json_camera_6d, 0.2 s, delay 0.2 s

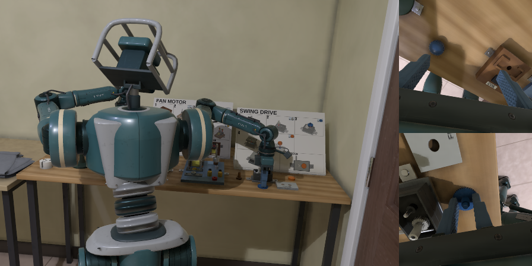R 263 203 1410, -6 97 25, -7 25 -97, 24. L -326 22 1490, -5 96 26, 96 -3 29, 110. Base. Camera 1390, 5 -96 -26
{"right": {"position": [0.263, 0.203, 1.410], "rotation": [0.996, 0.071, -0.052, -0.068, 0.251, -0.966], "gripper": 0.024}, "left": {"position": [-0.326, 0.022, 1.490], "rotation": [-0.287, -0.263, 0.921, 0.957, -0.028, 0.290], "gripper": 0.110}, "base": [0.000, 0.000, 0.000]}

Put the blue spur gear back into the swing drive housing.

{"right": {"position": [0.263, 0.203, 1.410], "rotation": [0.996, 0.070, -0.053, -0.069, 0.251, -0.966], "gripper": 0.000}, "left": {"position": [-0.326, 0.022, 1.490], "rotation": [-0.286, -0.263, 0.921, 0.957, -0.028, 0.290], "gripper": 0.110}, "base": [0.000, 0.000, 0.000]}
